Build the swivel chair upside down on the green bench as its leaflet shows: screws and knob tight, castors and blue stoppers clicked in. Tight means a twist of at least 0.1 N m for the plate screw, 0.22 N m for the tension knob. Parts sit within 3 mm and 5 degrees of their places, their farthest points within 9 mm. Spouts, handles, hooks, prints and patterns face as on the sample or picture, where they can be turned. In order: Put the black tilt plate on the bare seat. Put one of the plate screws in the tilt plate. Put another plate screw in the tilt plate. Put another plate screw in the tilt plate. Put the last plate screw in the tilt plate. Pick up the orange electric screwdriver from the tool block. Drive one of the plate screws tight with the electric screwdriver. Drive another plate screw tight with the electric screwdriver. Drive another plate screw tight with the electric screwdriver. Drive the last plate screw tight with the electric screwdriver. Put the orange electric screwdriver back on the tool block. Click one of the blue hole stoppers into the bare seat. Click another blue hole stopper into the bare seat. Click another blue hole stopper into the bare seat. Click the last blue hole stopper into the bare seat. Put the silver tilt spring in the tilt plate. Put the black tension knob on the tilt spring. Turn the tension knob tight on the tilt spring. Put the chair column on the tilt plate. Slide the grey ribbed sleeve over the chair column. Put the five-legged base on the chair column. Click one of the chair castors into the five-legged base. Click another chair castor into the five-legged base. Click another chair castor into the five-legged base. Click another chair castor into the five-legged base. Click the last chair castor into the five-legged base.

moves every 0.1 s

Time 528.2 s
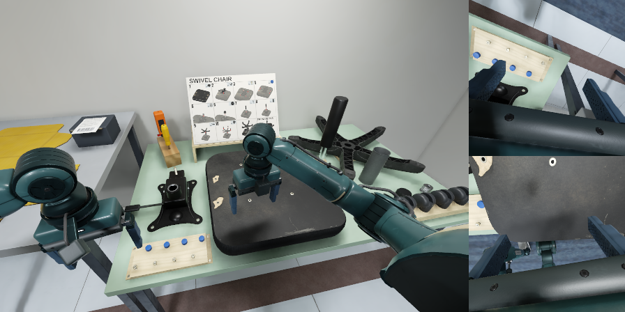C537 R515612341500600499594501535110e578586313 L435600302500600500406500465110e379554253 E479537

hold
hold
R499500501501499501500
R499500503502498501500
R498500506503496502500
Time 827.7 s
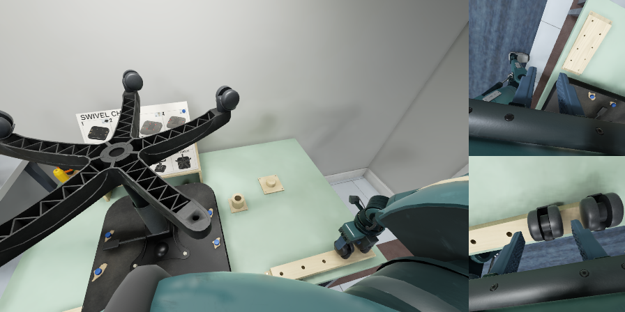C544 R597673319499600500597502523066e618549295 L374610225499600500462500592030e391513165 E478544

R501530499
R500523499
R500515499
hold
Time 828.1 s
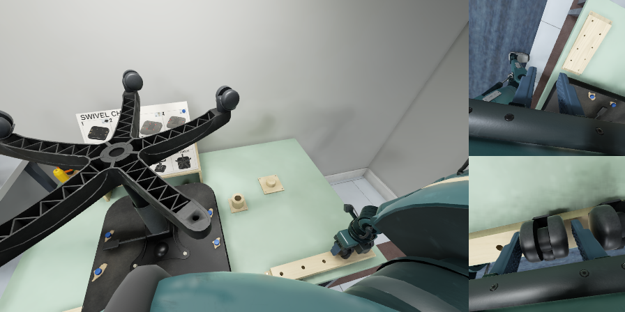C544 R597683318499600499597502523066e613557300 L374610225499600500462500592030e391513165 E478544

R500501500
hold
hold
R500500500500500500460
R500500500500500500460
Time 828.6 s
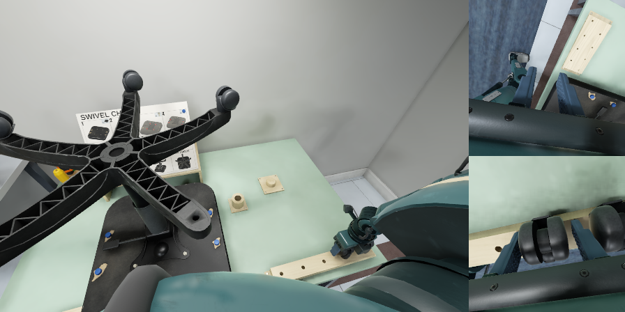C544 R597684318499600499597501523063e613557300 L374610225499600500462500592030e391513165 E478544

R500500500500500500460
R500500500500500500460
R500500500500500500490
R500500500500500500490
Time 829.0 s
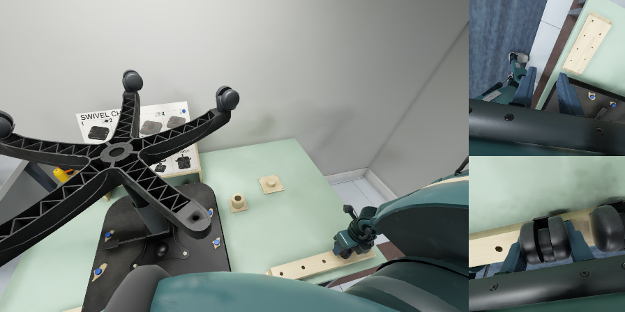C544 R597684318499600499597502523047e613557300 L374610225499600500462500592030e391513165 E478544

R500497500500500500490
R500491501
R500485501
R500481501
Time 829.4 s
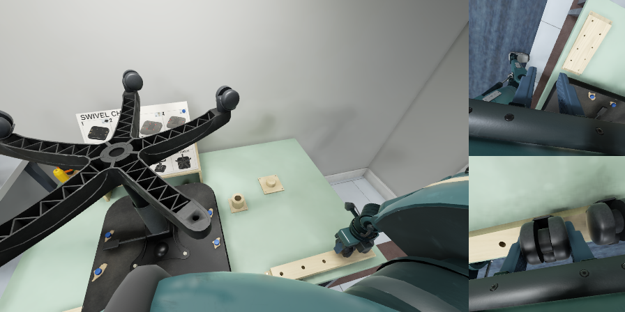C544 R597679318499600499597502523047e615555299 L374610225499600500462500592030e391513165 E478544

R499473503500502500500
R497462507500506500500
R494453510500510500500
R489450511500511500500
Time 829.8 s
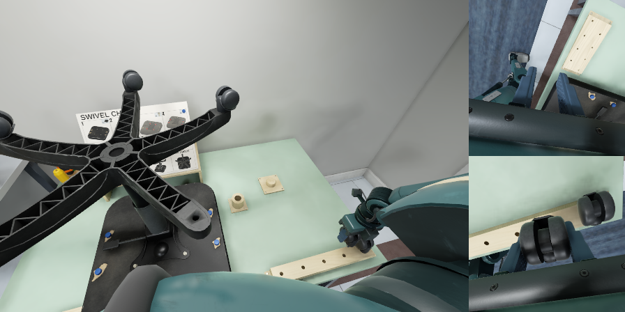C544 R595662322499600500599501513047e621545290 L374610225499600500462500592030e391513165 E478544

R483451510500511500500
R477452510500511500500
R472454509499511501500
R469457508499511501500
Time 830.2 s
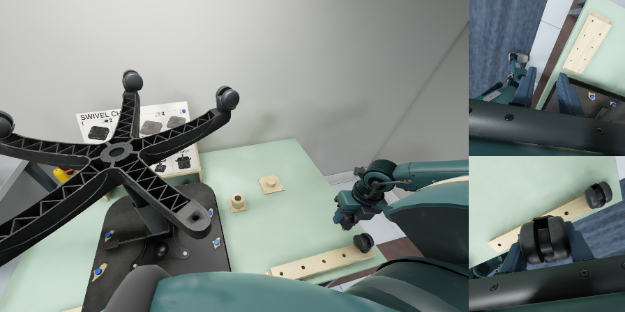C544 R585641326498600500600502497047e625539282 L374610225499600500462500592030e391513165 E478544

R467458508500511500500
R467458508500511500500
R467457508500510500500
R467457507500510500500
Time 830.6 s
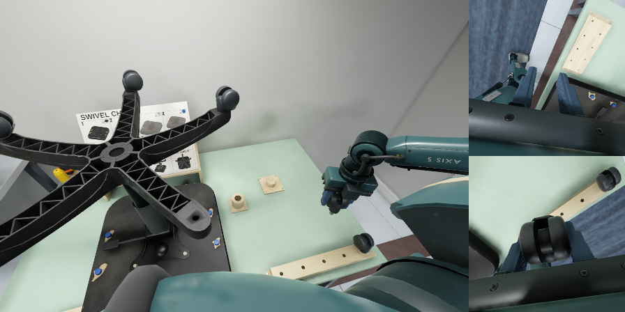C544 R570622329499600500598501481047e624539283 L374610225499600500462500592030e391513165 E478544

R467457506500511500500
R467457503500511500500
R468457500500511500500
R468457497499511501500
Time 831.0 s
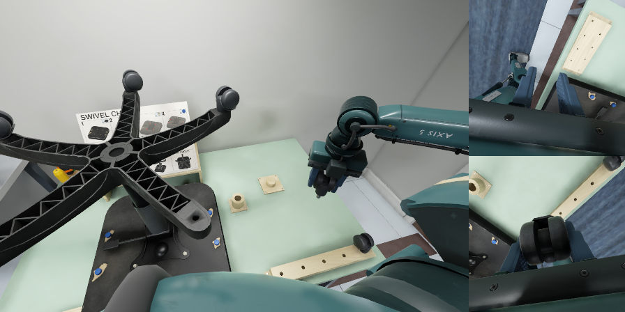C544 R556603330499600500594501465047e622540290 L374610225499600500462500592030e391513165 E478544

R468456494499510501500
R469457491500510500500
R470457490500511500500e483492527 Le500500500
R469456491500511500500
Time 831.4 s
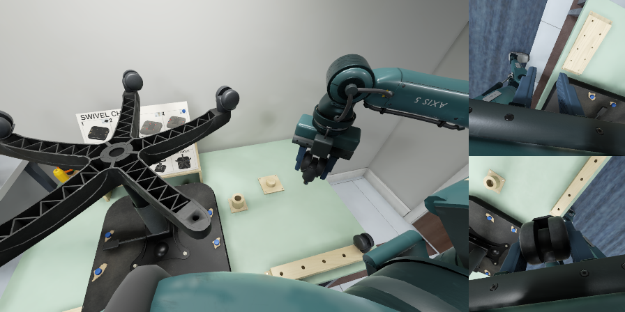C544 R543584326499600500587501451047e616539300 L374610225499600500462500592030e391513165 E478544

R469456491500511500500
R469457490499511500500
R469457489500511500500
R468458488500511500500e467476526
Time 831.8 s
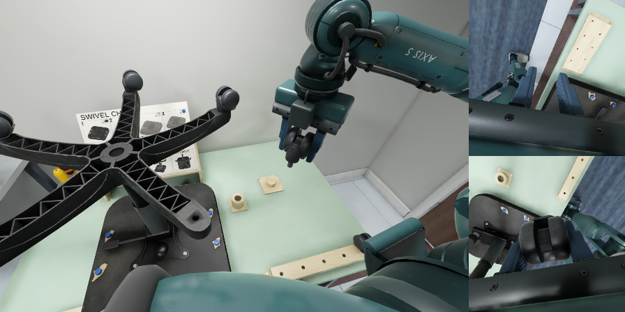C544 R530565322500600500578500437047e604533314 L374610225499600500462500592030e391513165 E478544

R465463484500511500500
R463470478500512500500
R461479471501512500500
R461487466501512499500
